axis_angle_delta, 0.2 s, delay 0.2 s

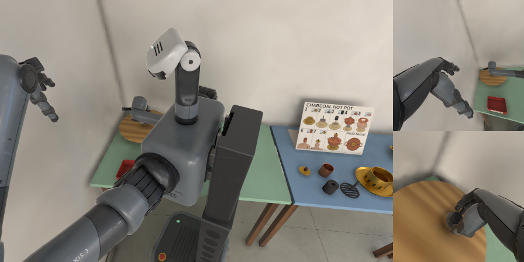R 507 -403 852, 0 0 -100, 38 -92 0, 39, tips 17 19 124, 26 75 124, 6 74 124, -13 40 67. L 360 150 1381, 0 -33 -94, -77 61 -21, 96, tips 17 13 122, 29 -106 123, 6 -107 125, -18 -107 121. Base. Camera -117 413 1678, 23 -70 -68, -94 -35 5

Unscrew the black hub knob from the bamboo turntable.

right position: 0.0 0.1 0.0; rotation: -0.02 0.01 -1.00 21.5; gripper: 3.9; thumb: 0.1 -0.1 0.0; index: 0.0 0.0 0.0; middle: 0.0 0.0 0.0; ring: 0.0 0.0 0.0
left position: 0.0 0.0 0.0; rotation: -0.70 0.69 -0.19 0.1; thumb: 0.0 0.0 0.0
base: 0.0 0.0 0.0
